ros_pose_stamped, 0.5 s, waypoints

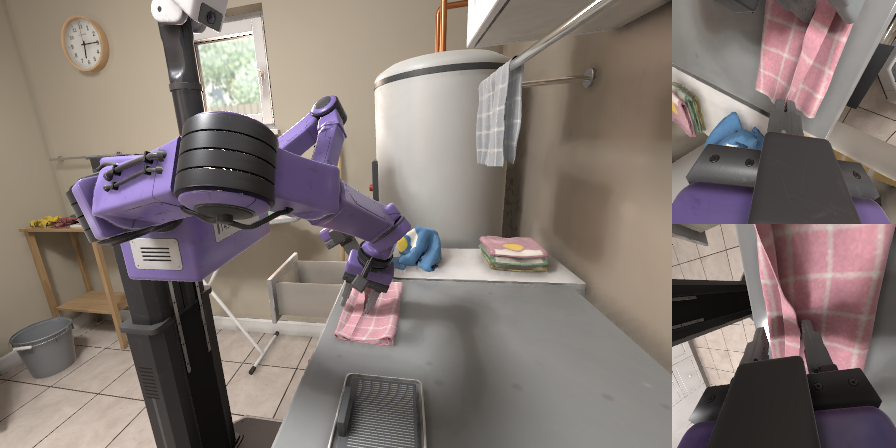R 402 -23 879, -34 25 -91, 94 7 -33, 45. L 401 91 930, 50 -1 -87, -87 2 -50, 2. Base. Camera 508 -629 1222, -22 94 -25, 98 21 -6
right_pose: {position: {x: 0.4023, y: -0.0225, z: 0.8788}, orientation: {x: -0.681, y: -0.699, z: 0.031, w: 0.214}}
right_gripper: {position: 0.0450}
left_pose: {position: {x: 0.4010, y: 0.0907, z: 0.9297}, orientation: {x: -0.677, y: 0.689, z: -0.183, w: 0.182}}
left_gripper: {position: 0.0019}
base: {forward: 0.0000, left: 0.0000, turn_left: 0.000}

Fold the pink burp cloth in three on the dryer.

right_pose: {position: {x: 0.3987, y: -0.0092, z: 0.8785}, orientation: {x: -0.683, y: -0.699, z: 0.034, w: 0.210}}
left_pose: {position: {x: 0.4017, y: 0.0907, z: 0.9295}, orientation: {x: -0.678, y: 0.690, z: -0.183, w: 0.178}}
left_gripper: {position: 0.0039}
